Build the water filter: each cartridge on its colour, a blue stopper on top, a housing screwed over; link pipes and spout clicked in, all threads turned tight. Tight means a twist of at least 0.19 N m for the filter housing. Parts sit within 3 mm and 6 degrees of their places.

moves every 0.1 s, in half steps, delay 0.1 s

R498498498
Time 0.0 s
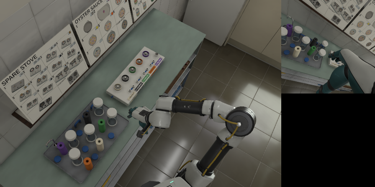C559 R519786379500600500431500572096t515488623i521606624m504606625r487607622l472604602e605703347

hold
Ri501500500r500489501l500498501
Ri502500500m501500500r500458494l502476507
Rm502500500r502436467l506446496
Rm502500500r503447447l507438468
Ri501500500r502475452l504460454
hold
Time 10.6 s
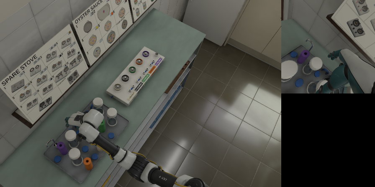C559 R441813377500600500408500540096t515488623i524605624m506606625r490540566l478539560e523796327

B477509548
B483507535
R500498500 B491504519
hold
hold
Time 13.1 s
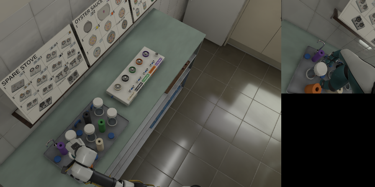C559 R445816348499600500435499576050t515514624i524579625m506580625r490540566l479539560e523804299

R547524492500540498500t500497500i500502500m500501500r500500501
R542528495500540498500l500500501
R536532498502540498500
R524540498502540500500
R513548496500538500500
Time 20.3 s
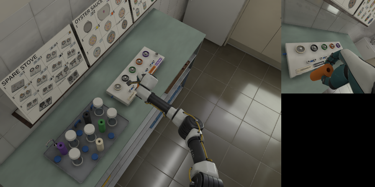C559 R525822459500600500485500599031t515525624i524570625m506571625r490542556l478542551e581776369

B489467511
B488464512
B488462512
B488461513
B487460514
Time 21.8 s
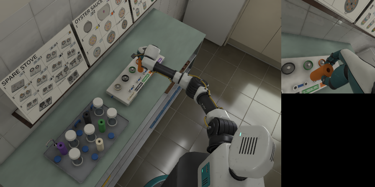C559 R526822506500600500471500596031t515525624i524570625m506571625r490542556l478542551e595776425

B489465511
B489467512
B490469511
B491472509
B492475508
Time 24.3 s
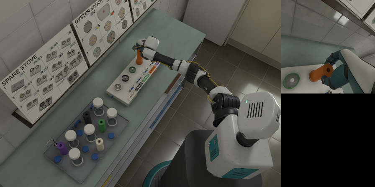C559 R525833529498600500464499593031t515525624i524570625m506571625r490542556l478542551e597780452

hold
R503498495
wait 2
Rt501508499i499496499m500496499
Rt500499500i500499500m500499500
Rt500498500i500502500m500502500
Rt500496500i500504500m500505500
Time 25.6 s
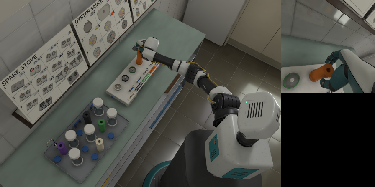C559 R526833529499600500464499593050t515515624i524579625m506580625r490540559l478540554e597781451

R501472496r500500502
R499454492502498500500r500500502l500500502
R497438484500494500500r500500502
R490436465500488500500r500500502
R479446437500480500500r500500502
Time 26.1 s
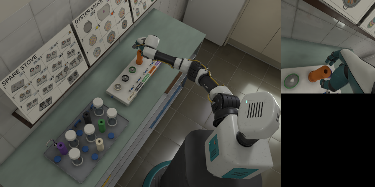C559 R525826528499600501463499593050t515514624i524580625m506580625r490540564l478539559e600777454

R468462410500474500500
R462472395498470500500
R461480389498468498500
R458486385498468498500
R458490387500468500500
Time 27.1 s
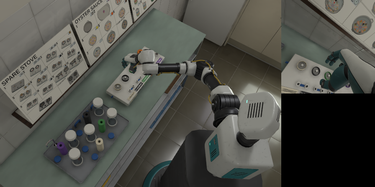C559 R507816480499600500424499565050t515514624i524580625m506580625r490540566l478539559e606778454

R451498389500470500500
R451500391500470500500
R449500391500470500500
R449500391500470500500
R449502393500472498500
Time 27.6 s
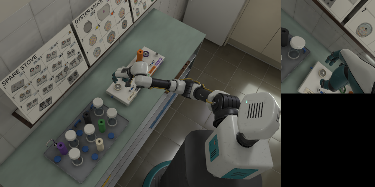C559 R494816453499600500410499543050t515514624i524580625m506580625r490540566l478539559e591799435

R449504393500472498500
R449506393500472500500
R452508395500472500500
R452512397500474500500
R452518397500474500500
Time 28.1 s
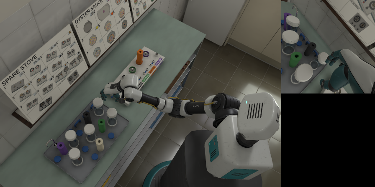C559 R481818427500600500402500520050t515514624i524580625m506580625r490540566l478539559e574808409

R455532402500476502500
R463550415500480502500
R475558439500488500500
R488552466500494500500
R498532488
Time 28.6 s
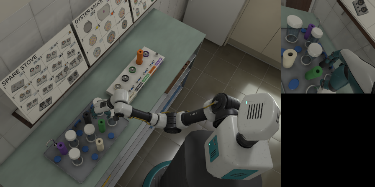C559 R471828405500600500400500502050t515514624i524580625m506580625r490540566l478539559e567809390

R502514498
hold
hold
hold
R502512498
R502528498
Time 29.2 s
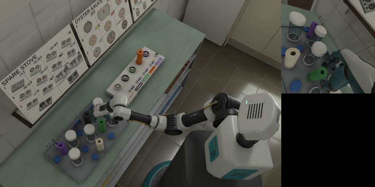C559 R470833404500600500400500501050t515514624i524580625m506580625r490540566l478539559e568809388

R504536497502498500500
R504530497
R502522498
R502516498
R502508498
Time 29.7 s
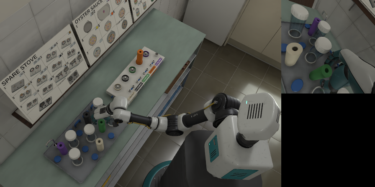C559 R470841404500600500400500500050t515514624i524580625m506580625r490540566l478539559e570810388

hold
hold
hold
Rt500506500i500494500m500495500
Rt500512500i500488500m500488500
Rt500512500i500488500
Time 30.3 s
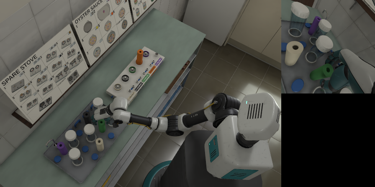C559 R470842404500600500400500500049t515515624i524579625m506579625r490540566l478539559e570811388

Rt500502500i500499500m500499500
R502496498t500506498i499498499m500499499r500500499l501500499
R502496498t501513497i499495498m500496498r500500497l501500497
R502494498t501516496i499492498m500493498
R502478498t501514497r500500497
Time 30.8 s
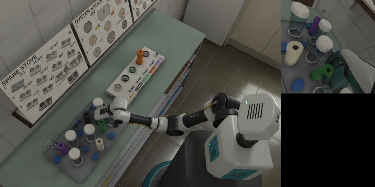C559 R470842404500600500400500500033t515524624i524571625m506572625r490540564l479539558e570811388

R502456498t501515497i499491499m500492498r500500497l501501498
R502424500l501501498
R502398500r500500497l500501498
R500378502t501515496r500501497l500500498
R503376504
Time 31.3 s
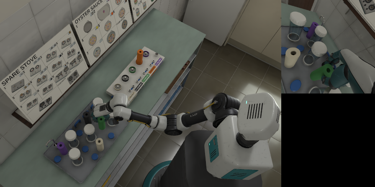C559 R470830404500600501400500500031t515524624i524570626m506571625r490540560l479540554e567809388

R504376511500500500500r500501498l500501498
R508382521
R511400551
R515424579r500501499l500501499
R521460602
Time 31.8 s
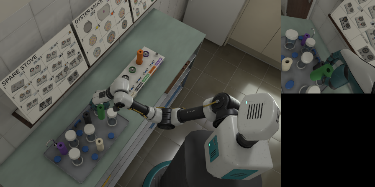C559 R471801409500600501400500500031t515524624i524570626m506571625r490541557l478541552e557800395

R525486611
R528504617r499501499
R532506614
R537502611
R543500610
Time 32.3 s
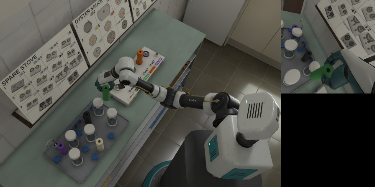C559 R477798437500600500400500500031t515524624i524570626m506571625r490542556l478542551e565794422

R549498607
R555496606
R558498604
R560502603
R558512602
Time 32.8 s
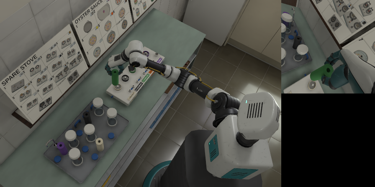C559 R489799464500600500400500500031t515524624i524570626m506571625r490542556l478542551e584782446

R558524600
R555536596
R552546593
R550556591
R549562587
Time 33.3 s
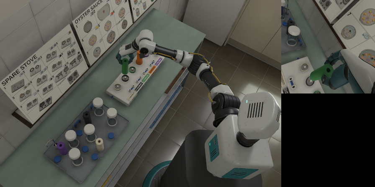C559 R502807489500600500400500500031t515524624i524570626m506571625r490542556l478542551e599768458

R546564581
R543564576
R531552553
R521538531
R512516510
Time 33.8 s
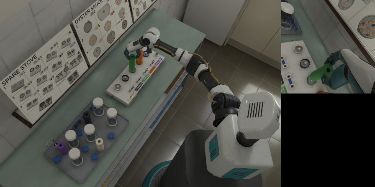C559 R513823510500600500400500500031t515524624i524570626m506571625r490542556l478542551e596770457

R506502501
hold
hold
hold
hold
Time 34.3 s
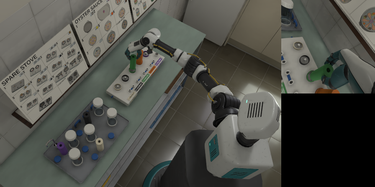C559 R514825512500600500400500500031t515524624i524570626m506571625r490542556l478542551e594771456

hold
R503494493
hold
R503494493
hold
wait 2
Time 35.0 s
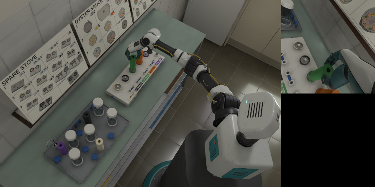C559 R514825511500600500400500500031t515524624i524570626m506571625r490542556l478542551e594771456

R504502497498500500500
R503510495
R501516494498502500500
R501518494
R503518495
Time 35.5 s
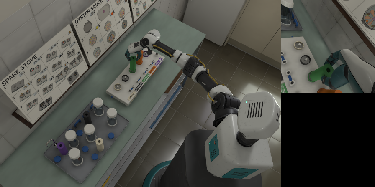C559 R514828511500600499400500501031t515524624i524570626m506571625r490542556l478542551e593772455

R503518495
R503514495
R501510496
hold
hold
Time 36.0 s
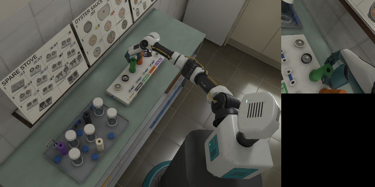C559 R514833511500600499400500501031t515524624i524570626m506571625r490542556l478542551e591774453

hold
Rt501511497i499493498m500494498
Rt500504499i500498499m500498499
Rt500499500i500501500m500501500
R503496495t500497500i500504500m500504500
Rt500495500i500505500m500505500
Rt500491500i500510500m500509500r500500503l500498503
Rt500493500i500507500m500505500r500499504l500499503
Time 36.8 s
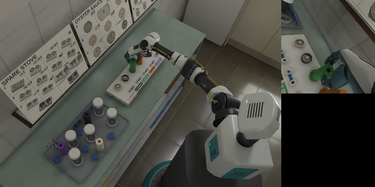C559 R514833511500600499400500501040t515520624i524574625m506575625r490542556l478542551e590774453

Ri499504500r500500505l500499504
Rr500500504
Rr500500504l501498504
R503492493i500499500
R501478492r500500502l501499503
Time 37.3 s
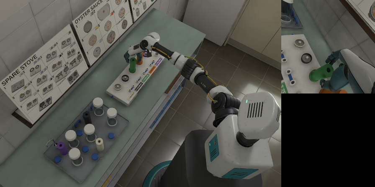C559 R514833511500600499400500501051t515514624i523580625m507579625r490542563l478540557e590774453

R496462487r500500502
R482446467
R465440439r500499501
R451452413r500499501
R440468401
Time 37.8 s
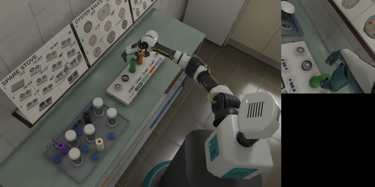C559 R509823504500600499400500501050t515514624i524579625m507579625r490541565l479539559e596773455

R435486395
R435496395
R435502395
R435502395
R433502396502500500500
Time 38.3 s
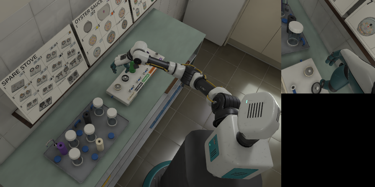C559 R493822479500600499400500501050t515514624i524579625m507579625r490540566l479539559e591783449

R433502396
R434500398
R434498400
R434496400
R432494400
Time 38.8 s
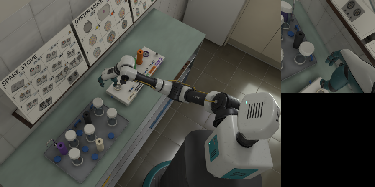C559 R476822454500600500400500501050t515514624i524579625m507579625r490540566l479539559e574795430

R433492402
R433494402
R432500400
R433510402
R438528411
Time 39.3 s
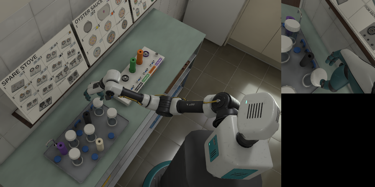C559 R459823429500600500400500501050t515514624i524579625m507579625r490540566l479539559e557795408

R446544422
R464546445
R480536467
R494518487
hold
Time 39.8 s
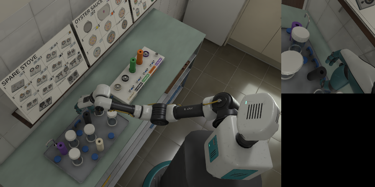C559 R448833415501600500400501501050t515514624i524579625m507579625r490540566l479539559e548791394

R504496497
hold
hold
R502512498
R502528500500498500500
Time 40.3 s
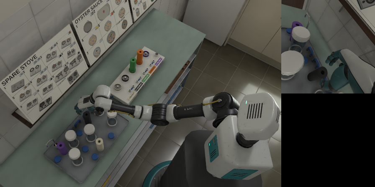C559 R448833415500600500400500501050t515514624i524579625m507579625r490540566l479539559e548791394

R502536500
R502530500
R502522498
R502516498
hold
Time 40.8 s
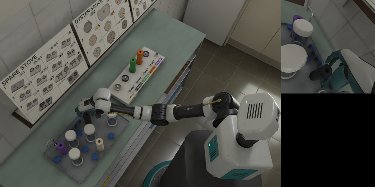C559 R448841415500600500400500500050t515514624i524579625m507579625r490540566l479539559e548791394

hold
R504496497
hold
hold
Rt500512500i500488500m500489500
hold
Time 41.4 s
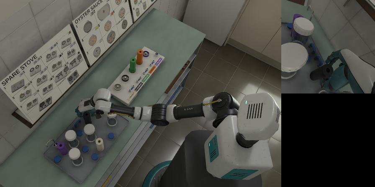C559 R448842415500600500400500500050t515514624i524579625m507579625r490540566l479539559e548791393

Rt500512500i500489500m500489500
R502496498t500502500i500499500m500499500
Rt501509498i499497499m500498499r500500498l500500498
Rt501516496i499494498m499495497r500500497
R502488498i499493498m499493497l501500497
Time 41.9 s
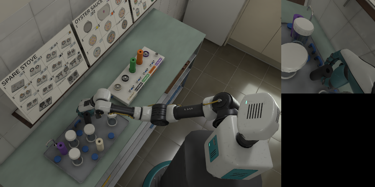C559 R448842415500600500400500500034t515522624i524570626m507571625r490540566l479539559e548791393

R502470498t501516496i499490497m500490497r500500497
R502440498m500491498r500500497l501501498
R502410498i499490498l501501498
R502386498r500500497l500500498
R502376498m500493498l500500498
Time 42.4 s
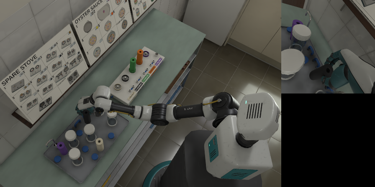C559 R448833415500600500400500500031t515524624i524570625m506570625r490540561l479540555e548791394

R507376505
R517380515r500501497l500501498
R533394537
R551418558
R564450578
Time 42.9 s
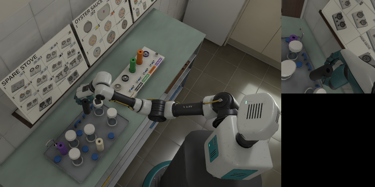C559 R451804418500600500400500500031t515524624i524570625m506570625r490541557l478541552e545786398

R572476589500500500500t502516496r500501499l500501499
R575496593
R575504595
R571510593
R569514596
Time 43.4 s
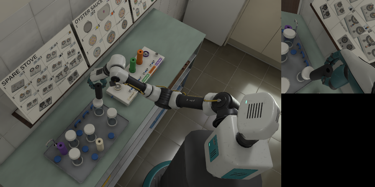C559 R467799440500600500400500500031t515524624i524570625m506570625r490542556l478542551e557789418

R567518594
R567522596
R564530592
R564536592
R562544589
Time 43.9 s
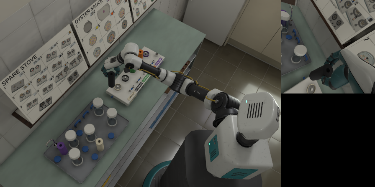C559 R484805464500600500400500500031t515524624i524570625m506570625r490542556l478542551e578786441

R562548589
R559554585
R557556582
R546552565
R532540543
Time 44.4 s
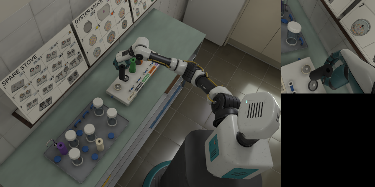C559 R498818487500600500400500500031t515524624i524570625m506570625r490542556l478542551e594778452

R518524521
hold
hold
hold
hold
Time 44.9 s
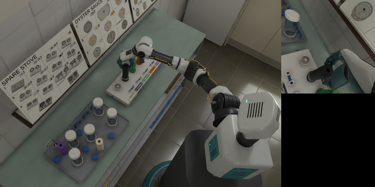C559 R502825493500600500400500500031t515524624i524570625m506570625r490542556l478542551e595778453

R502496498
hold
R502500498
R500508498502500498500
R500516498
R499518496
R502518498
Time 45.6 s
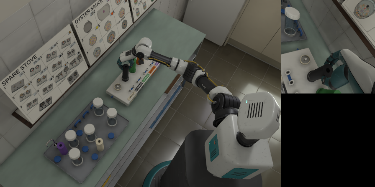C559 R502828493501600501400501500031t515524624i524570625m506570625r490542556l478542551e594779452

R502520498
R504518497
R504512497
R501506496
R501500496
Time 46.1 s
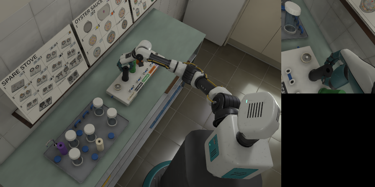C559 R502833493501600501400501500031t515524624i524570625m506570625r490542556l478542551e593781450

hold
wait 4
R502496500
hold
hold
hold
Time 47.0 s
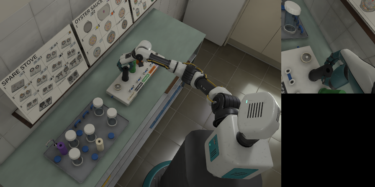C559 R502833494501600501400501500031t515524624i524570625m506570625r490542556l478542551e592782450

Rt501508499i499495499m500496499
Rt500499500i500499500m500499500
Rt500498500i500502500m500502500
Rt500496500i500505500m500505500
R502498498t500493500i500510500m500510500r500499502l500499501
Rt500493500m500508500r500497503l501497503
Rt500495500i500505500r500499506l500499504
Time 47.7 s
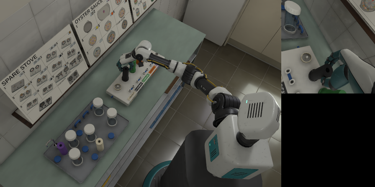C559 R502833494501600501400501500041t515519624i524575626m506575625r490542556l478542551e592782450

Rl500499503
Rr500500504l500501504
Rr500500502l501499504
R501488496r500500502l501499504
R501474492500498500500r500500502
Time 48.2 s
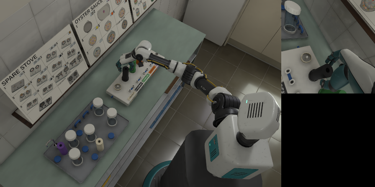C559 R502833494501600501400501500051t515514624i524580626m506580625r490540563l478540557e592782450

R496460474500490500500r500500502
R489452449500480500500r500500502
R483454422500472500500
R476464405500468500500
R471476391500466500500
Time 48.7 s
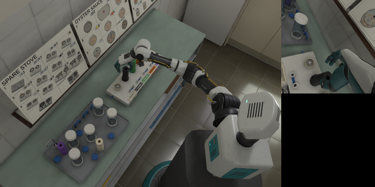C559 R500825485501600501401501489051t515514624i524580626m506580625r490540566l479539559e594780451

R471484387498470500500
R471490387498474500500
R471492389498476500500
R471494387500476500500
R471492387500476500500
